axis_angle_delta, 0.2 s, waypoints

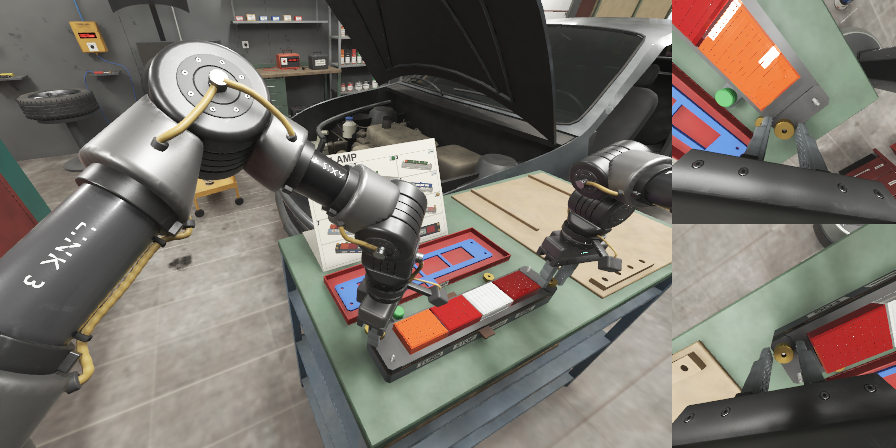R 645 -429 67, 0 0 -100, -29 96 0, 34. L 465 -33 67, 0 0 -100, -92 39 0, 34. Base. Camera 137 10 556, 80 10 -59, 12 -99 0

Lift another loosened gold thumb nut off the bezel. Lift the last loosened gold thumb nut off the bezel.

right position: 0.0 0.0 0.0; rotation: 0.00 0.00 -1.00 32.5
left position: 0.0 0.0 0.0; rotation: 0.00 0.00 -1.00 32.5
base: 0.0 0.0 0.0
